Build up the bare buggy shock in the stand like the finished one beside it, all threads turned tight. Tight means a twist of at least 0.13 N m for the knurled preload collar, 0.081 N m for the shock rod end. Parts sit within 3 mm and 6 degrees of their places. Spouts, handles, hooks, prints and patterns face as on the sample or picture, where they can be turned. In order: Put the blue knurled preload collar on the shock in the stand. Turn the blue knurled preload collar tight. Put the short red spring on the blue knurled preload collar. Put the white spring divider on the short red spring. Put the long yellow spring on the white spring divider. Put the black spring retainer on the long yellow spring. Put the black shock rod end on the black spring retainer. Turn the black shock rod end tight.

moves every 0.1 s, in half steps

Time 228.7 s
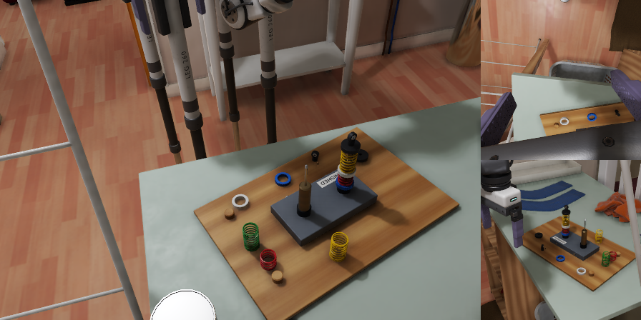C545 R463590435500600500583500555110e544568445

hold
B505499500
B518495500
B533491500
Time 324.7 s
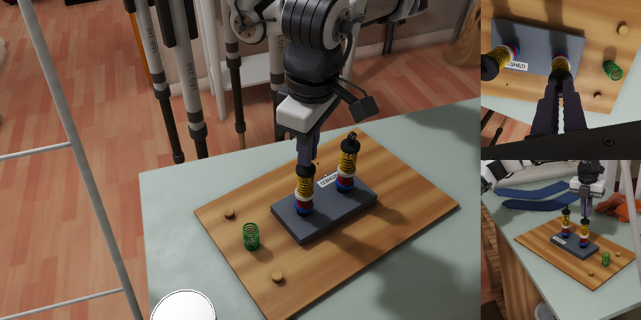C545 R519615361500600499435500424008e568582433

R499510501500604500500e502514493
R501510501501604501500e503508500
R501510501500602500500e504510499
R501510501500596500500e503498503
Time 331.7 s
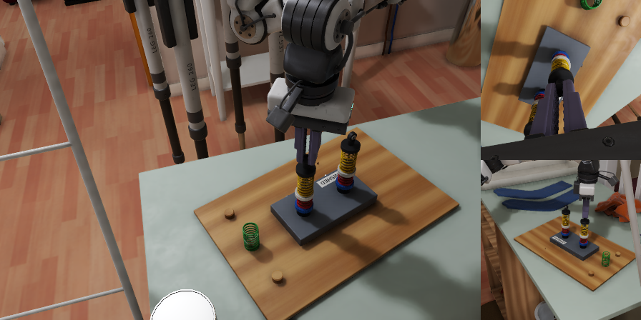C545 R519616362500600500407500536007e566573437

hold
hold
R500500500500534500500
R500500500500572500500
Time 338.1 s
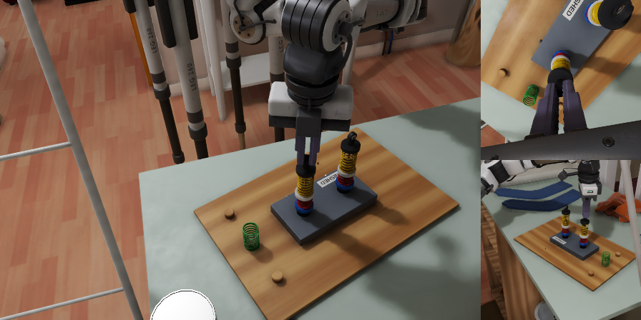C545 R519616361500600500597500474007e568585431

R501500501500524500500
hold
R501500501500496500500
R500500500500466500500
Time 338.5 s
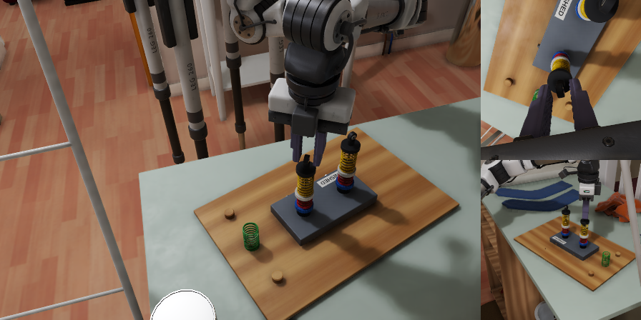C545 R519616362500600500594500465022e568586431

R500500500500432500500
R500500500500408500500
R500500500500396500500
R500500500501390501500
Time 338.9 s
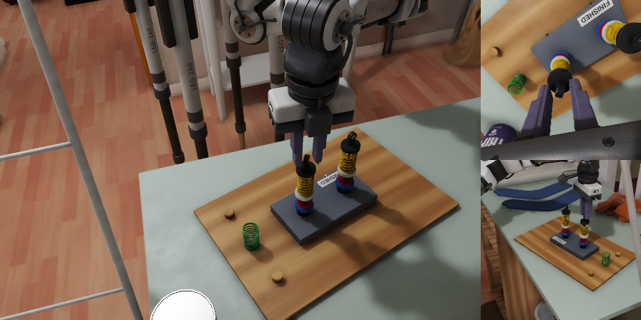C545 R519616362500600499596500527022e568582433

R500500500501390501500
R500500500500390500500
R499500501501390499500
R500500500501390501500e496482507
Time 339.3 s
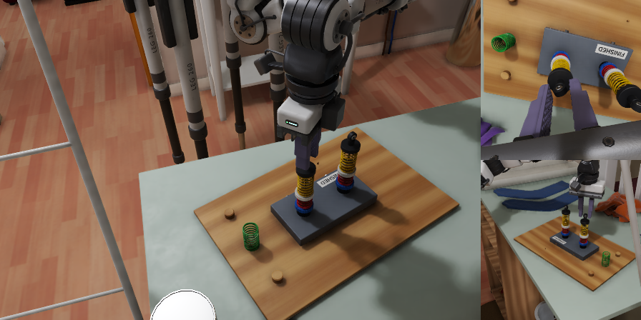C545 R519616362501600500545500589022e567575436

R500500500501390501500e499496501
R500500500500390500500e501504499
R500500500500390500500e500502500
R500500500500390500500e498494504
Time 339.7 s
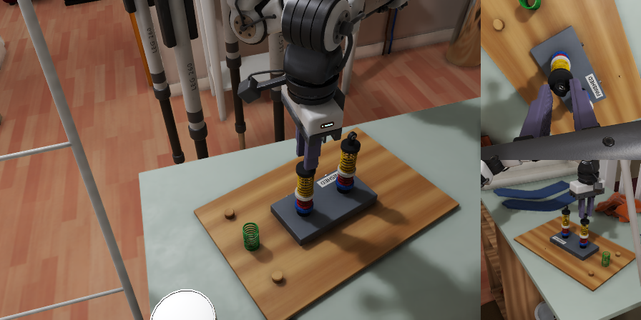C545 R519616362500600500464500593022e566575436

R500498500500392500500e500500500
R499498501500402500500
R500502500501418501486e504510496
R500500500500448500500e506518492
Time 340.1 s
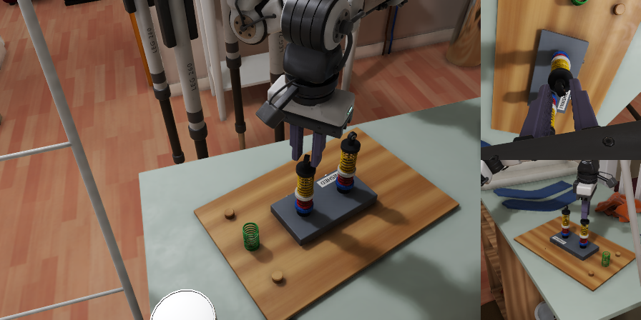C545 R519616362500600500411500546022e567575436

R500500500500476500500
R500500500500492500500
hold
hold
hold
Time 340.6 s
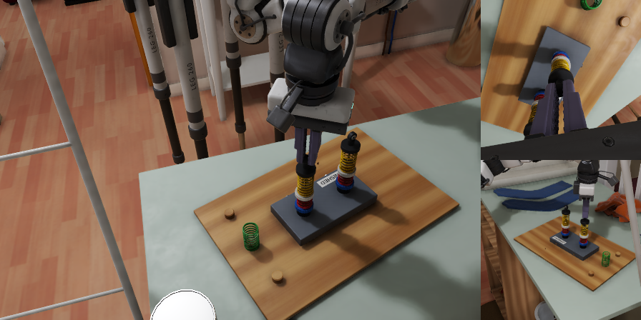C545 R519616362500600500407500536007e567576436

R500500500500500500497
hold
hold
R500500500500534500500
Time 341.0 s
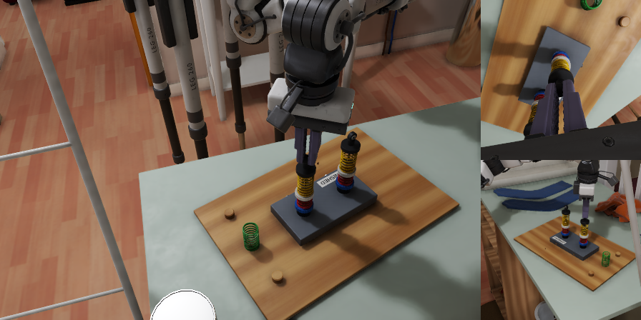C545 R519616362500600500407500536007e567576436

R500500500500572500500
R500500500500594500500
R500500500500604500500
R500500500500608500500
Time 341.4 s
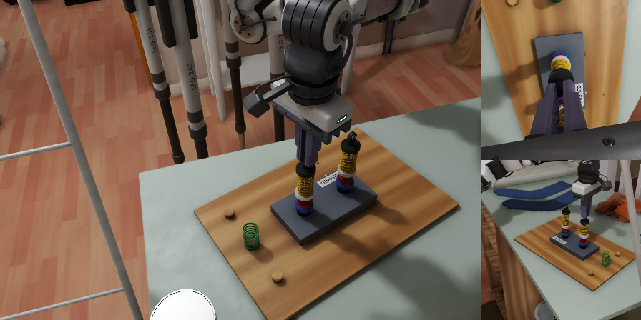C545 R519616362500600500447500585007e568581433

R500500500499610501500
R500500500499610501500e501504501
R500500500500610500500
R500500500500610500500e501506499
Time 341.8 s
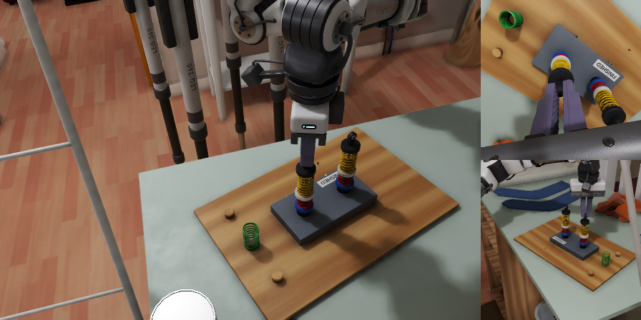C545 R519616362500600500527500596007e568584432

R500500500499610501500e501494504
R501500501499610501500
R501500501500610500500e501500501
R501500501500610500500e500494503
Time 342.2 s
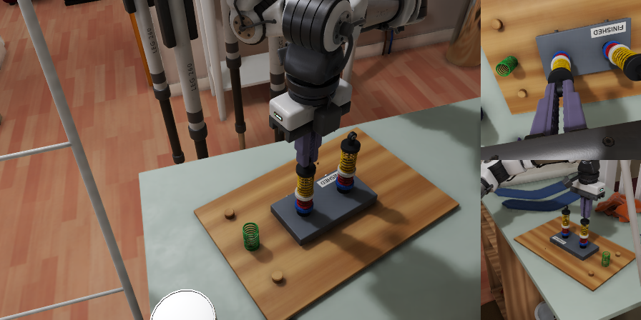C545 R519616361500600500589500545007e568584432

R501500501499608499500
R501500501499598499500
R501500501500584500514
R501500501500554500500
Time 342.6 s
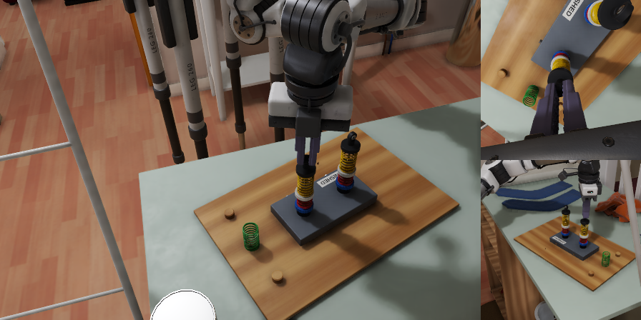C545 R519616361500600500597500474007e568586431

R501500501500524500500
hold
R500500500499494501500
R500500500500466500500
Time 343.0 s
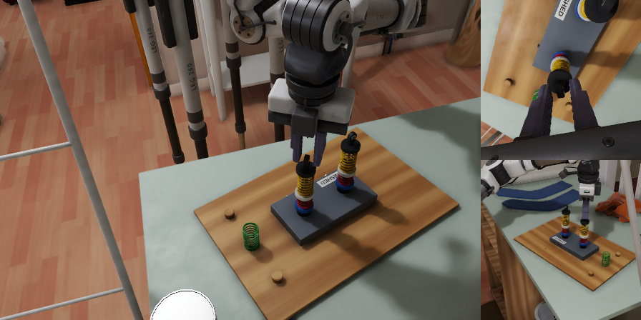C545 R519616362500600500594500465021e568587431

R500500500500432500500
R500500500500408500500
R500500500500396500500
R500500500501392501500
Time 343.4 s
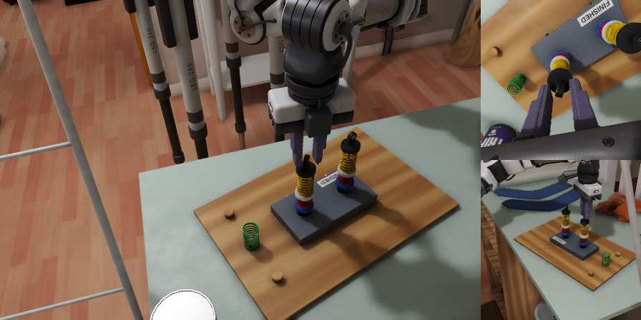C545 R519616362500600500596500527021e568583432

R500500500501390501500
R500500500500390500500
R500500500500390500500
R499500501501390501500
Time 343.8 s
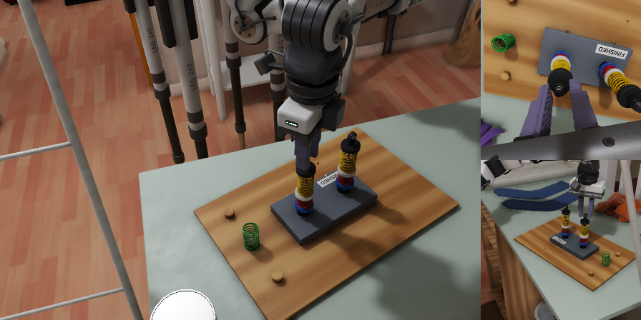C545 R519616362500600500545500589021e567577435

R500498500501390501500e496484507
R500500500500390500500e497490503
R500500500500390500500e501504499
R500500500500390500500
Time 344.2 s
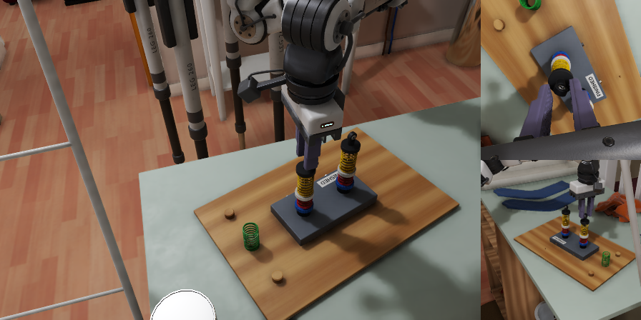C545 R519616362500600500465500593021e567575436

R500500500500392500500e500500500
R500498500500402500500e502506496
R500502500501418501486
R500502500501448501500
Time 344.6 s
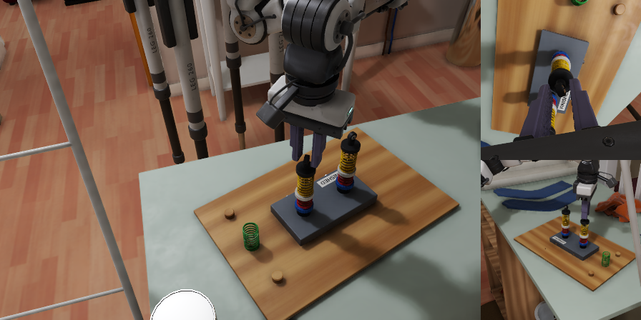C545 R519616362500600500411500546021e566574436

R499500501500476500500
hold
R500500500500498500500
hold
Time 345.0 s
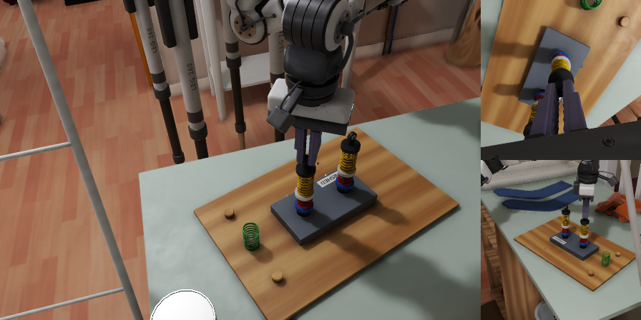C545 R519616362500600500407500536007e566573437

hold
R500500500500500500497
R500500500500500500506
hold
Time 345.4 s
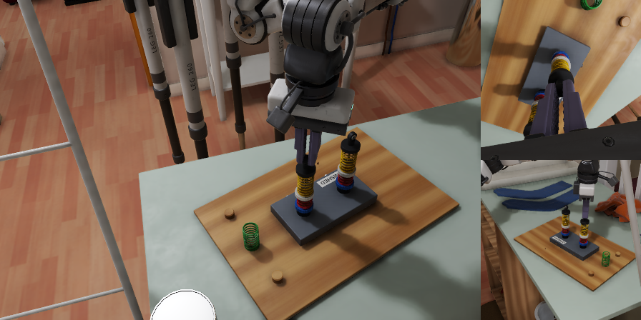C545 R519616362500600500407500536007e566573437

hold
R500500500500534500500
R500500500500572500500
R500500500500594500500
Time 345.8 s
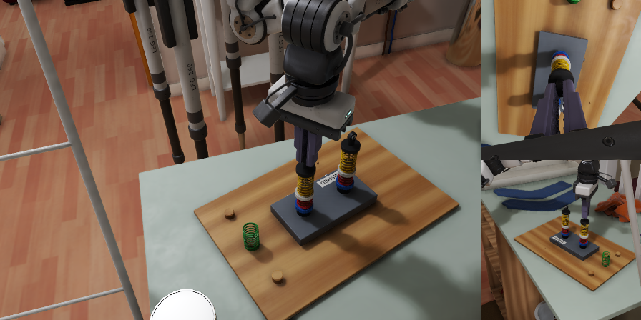C545 R519616362500600500425500566007e567576436

R500500500499604501500
R500500500499608501500
R500500500500610500500
R500500500500610500500
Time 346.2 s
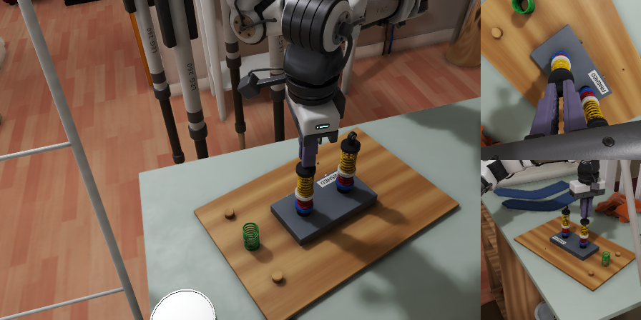C545 R519616362500600500497500600007e568582433

R500500500500610500500e503512497
R500500500500610500500e500498503
R501500501499610501500
R500500500500610500500e500496503
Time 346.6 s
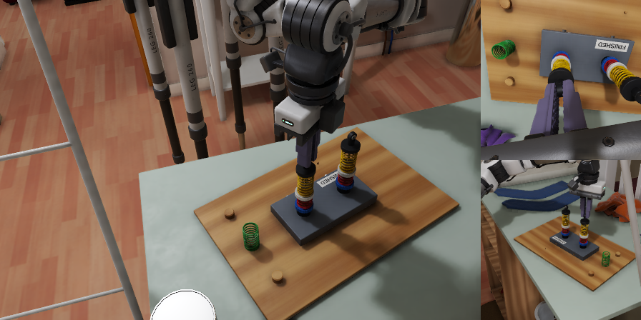C545 R519616361500600500571500570007e568585432

R500500500500610500500
R501500501500610500500e501504499
R501500501500608500500e500494503
R501500501500598500500
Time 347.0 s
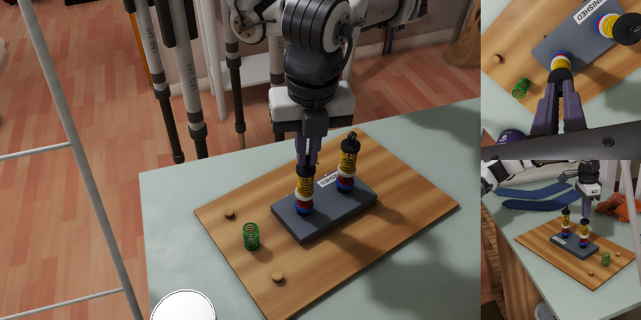C545 R519616361500600500600500497007e568584432

R501500501499582499514
R501500501500552500500
R501500501500524500500
hold
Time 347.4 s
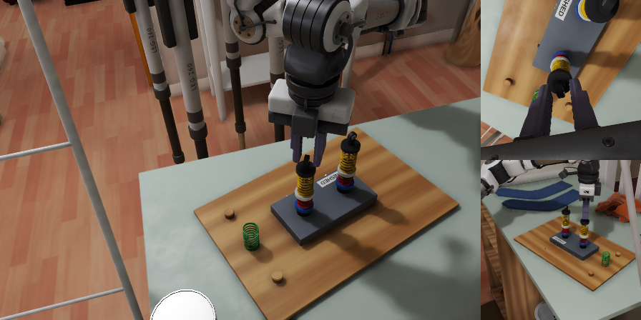C545 R519616362500600500593500464021e568586431

R500500500500496500500
R499500499500466500500e500484508
R500500500500432500500
R500498500500408500500
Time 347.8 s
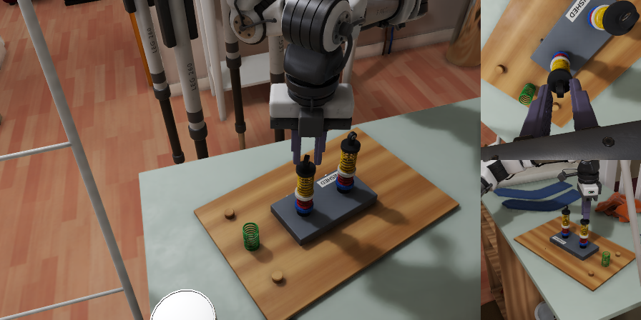C545 R519616362500600500600500498021e568583432

R500500500500396500500
R500500500501392501500
R500500500501390501500
R500500500500390500500
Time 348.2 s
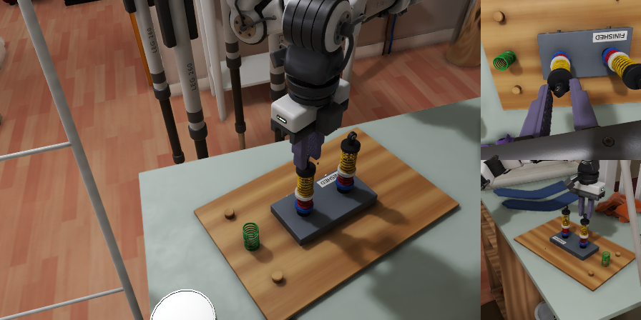C545 R519616362500600500570500571021e567577435

R500500500500390500500e496484507
R499500501500390500500e499496501
R500500500500390500500
R500498500500390500500e500500500
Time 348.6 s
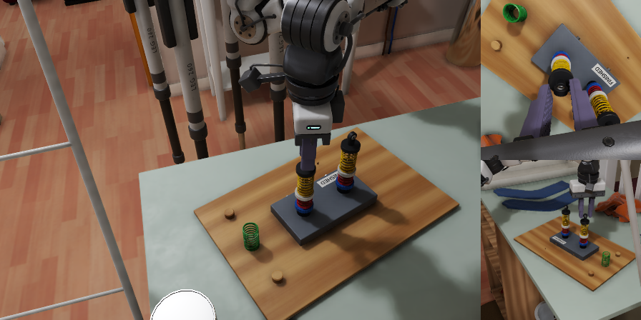C545 R519616362501600500495500600021e566574436

R500498500501390501500
R500502500501390501500e501504499
R500500500500392500500e501500501
R499500501500402500500e503508497
